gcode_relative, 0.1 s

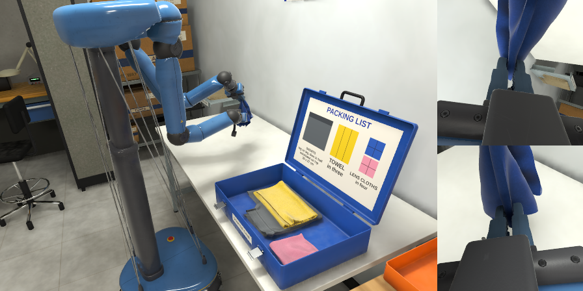R 551 -60 238, 73 56 -39, 64 -77 8, 11. L 581 -23 343, 68 28 -68, -57 78 -25, 11. Base. Camera -447 -1327 850, 49 76 -43, 82 -57 -7

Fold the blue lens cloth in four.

T1 G91 G1 X2.1 Y1.5 Z-1.2 A1.3 B-1.0 C0.6 S6.1
T2 G91 G1 X0.0 Y0.0 Z0.0 A0.0 B0.0 C0.0 S8.4
